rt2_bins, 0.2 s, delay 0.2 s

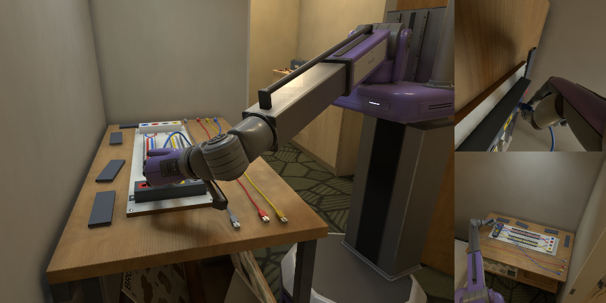R 817 127 56, -18 -90 -39, 98 -17 -7, 0, tips 18 41 122, 16 64 122, 7 33 70, -8 29 64, -17 31 56. Base. Camera 943 771 349, -38 -86 -35, -91 41 0

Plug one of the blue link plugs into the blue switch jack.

0 127 128 127 128 128 128 255 128 128 128 128 128 128 128 128 128 128 128 128 128 128 128 128 128 128
